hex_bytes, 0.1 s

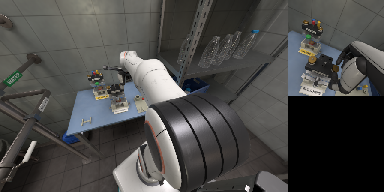R -168 450 562, -20 98 -4, -20 0 98, 16, tips 24 40 155, 24 93 157, 9 61 105, -14 57 92, -30 55 83. Base. Camera 1461, 0 70 71, 100 0 0

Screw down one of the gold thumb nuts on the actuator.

81680379A800800800E13800800800800800800800800800800800800800800800800800800
